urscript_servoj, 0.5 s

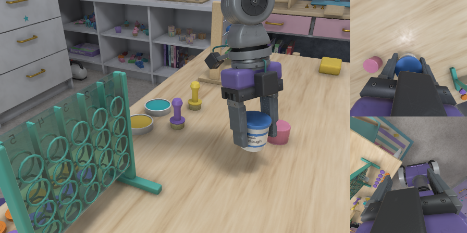R joints -41 39 -7 88 -13 65 42, 423 73 260, 0 0 -100, 0 -100 0, 94. L joints 59 41 -13 69 20 46 -71, 299 693 76, 26 4 -97, 17 -99 0, 56. Torso joints 53. Camera 703 414 387, -82 26 -50, 31 95 -1
servoj([-0.7228, 0.6823, -0.1277, 1.5396, -0.2244, 1.1385, 0.7319]) # right
rq_move(0) # right
servoj([1.0273, 0.7204, -0.2350, 1.1961, 0.3448, 0.7992, -1.2317]) # left
rq_move(103) # left
set_torso([0.053])

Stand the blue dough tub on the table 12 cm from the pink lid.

servoj([1.0390, 0.9143, -0.2259, 0.9641, 0.3469, 0.8320, -1.1894]) # left
rq_move(112) # left
